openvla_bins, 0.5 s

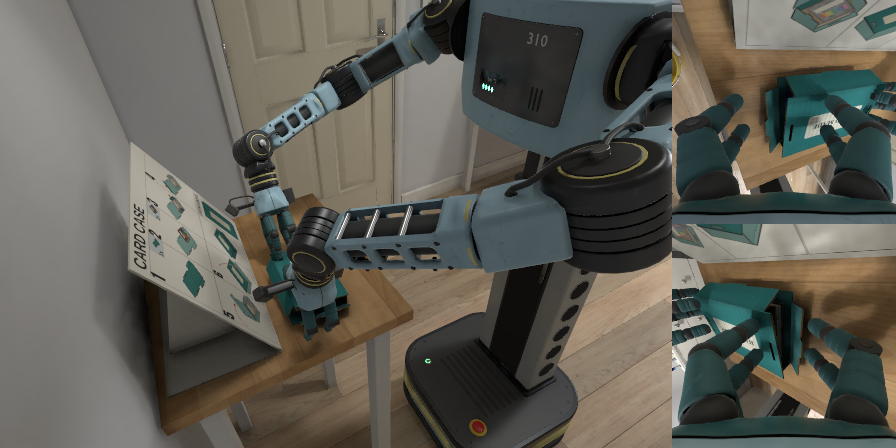R -107 55 823, 30 95 6, -28 2 96, 48, tips 19 -32 131, 19 32 131, -19 31 131, -19 -32 131. L -49 141 683, -12 54 83, -39 -80 46, 82, tips 18 49 131, 19 -49 131, -19 -47 131, -19 50 131. Base. Camera 572, -8 -80 -60

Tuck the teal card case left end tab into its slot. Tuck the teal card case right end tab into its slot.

128 128 128 128 128 128 109 128 128 129 128 128 128 128 128 128 128 128 128 132 128 127 146 126 130 92 128 115 127 128 144 126 128 145 126 128 111 126 128 128 128
